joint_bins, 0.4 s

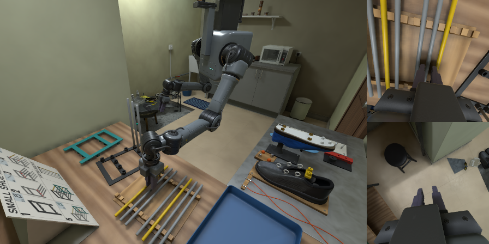R joints -22 8 -9 128 -3 -88 3, 352 -207 45, 30 0 -96, 21 -98 6, 24. L joints 27 12 30 72 -30 -97 35, 544 495 54, 7 5 -100, 61 -80 0, 18. Torso joints 482. Base. Camera 585 985 644, -29 -81 -51, -95 32 3

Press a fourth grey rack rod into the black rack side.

128 128 128 128 128 128 128 65 133 133 125 102 133 135 125 49 128 128 128 128
